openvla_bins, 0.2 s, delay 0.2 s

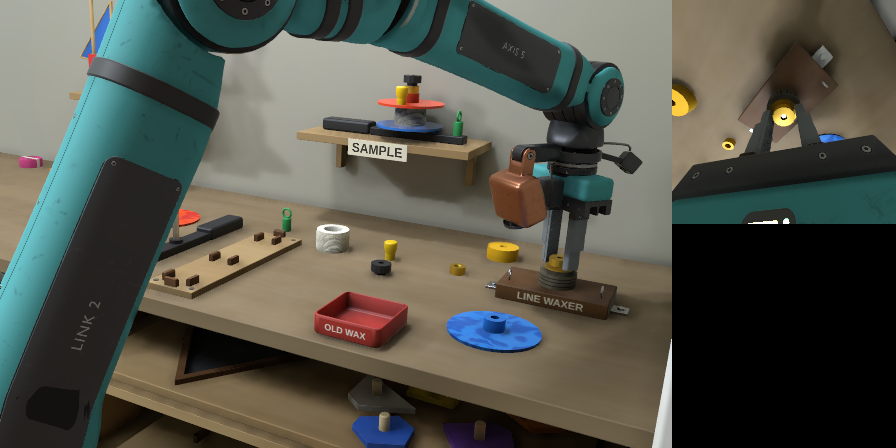R 310 45 997, -4 96 28, 42 27 -87, 31. Camera 370, 4 -96 -28

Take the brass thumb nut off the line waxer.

128 127 128 127 147 133 95
